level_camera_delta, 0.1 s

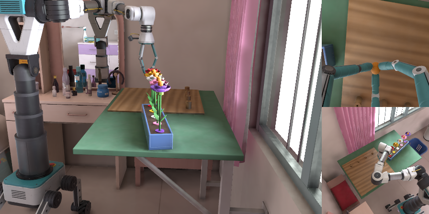R -76 277 1605, -1 100 1, 42 0 91, 13, tips 0 -12 199, 11 6 199, -11 7 199. Base. Camera 1253, 0 28 96, 100 -2 0

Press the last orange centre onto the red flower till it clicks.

R528451437500523501488t500509497i487492495m512492495 B500500500
